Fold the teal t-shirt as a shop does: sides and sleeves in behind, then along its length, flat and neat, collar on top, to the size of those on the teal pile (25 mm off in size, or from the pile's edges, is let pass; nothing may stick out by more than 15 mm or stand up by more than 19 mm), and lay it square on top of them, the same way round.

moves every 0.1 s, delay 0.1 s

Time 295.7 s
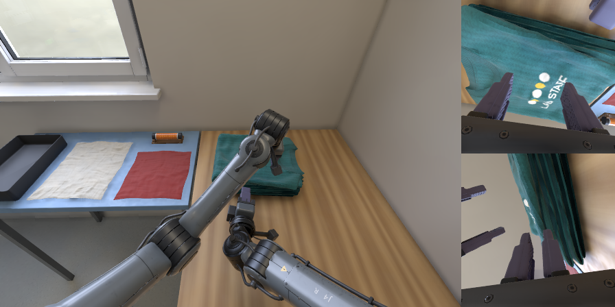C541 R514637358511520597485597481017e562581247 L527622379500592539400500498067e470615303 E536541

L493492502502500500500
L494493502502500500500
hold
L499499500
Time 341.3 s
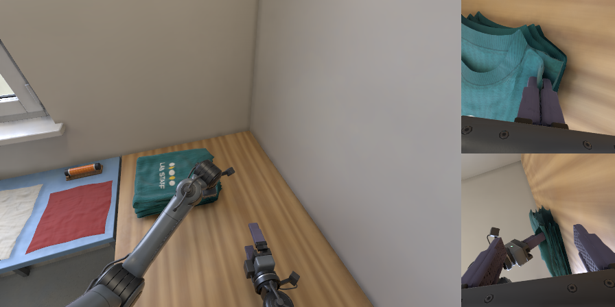C541 R518659332480521596492597477093e583597233 L478666383489591541525542413006e437642288 E536541

L498498505495500499500
L499499505494500498500
L499499505494500498500
L499499506494500498500
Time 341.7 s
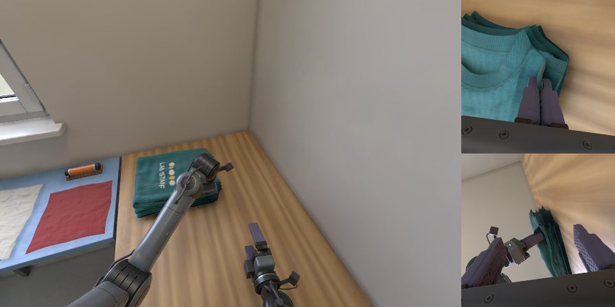C541 R518659332480521596492597477093e583597233 L477666385491594533526535410006e442639291 E536541

L499500506493500498500
L499500505494500499500
L499499504495500499500
L499500503496500499500
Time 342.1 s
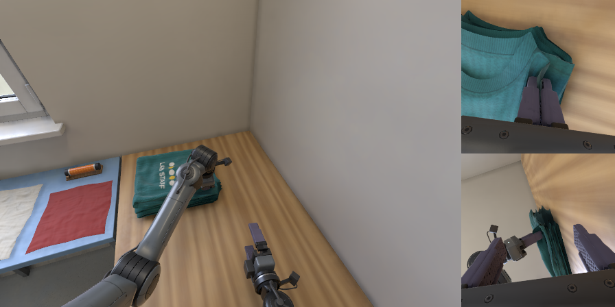C541 R518659332480521596492597477093e583597233 L477666388493597524526525407006e446636295 E536541

L500500503496500499500
L500500502
hold
hold
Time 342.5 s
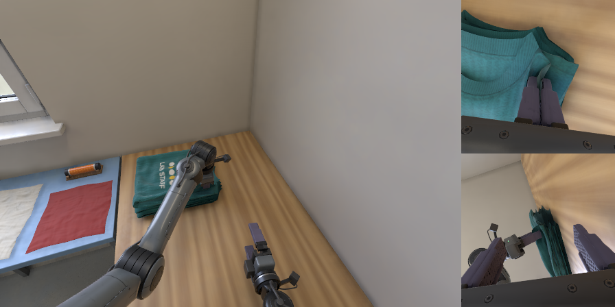C541 R518659332480521596492597477093e583597233 L476665389494598520526521406006e448634296 E536541

hold
hold
hold
L500500500504500501500
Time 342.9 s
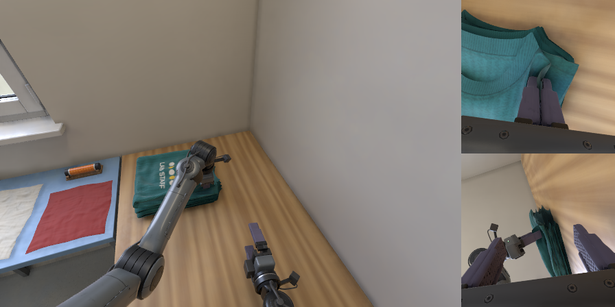C541 R518659332480521596492597477093e583597233 L476666389494598520527521406006e448634296 E536541

L500500499508500502500
L500501498511500503500
L500500497514500504500
L501499496516500504500
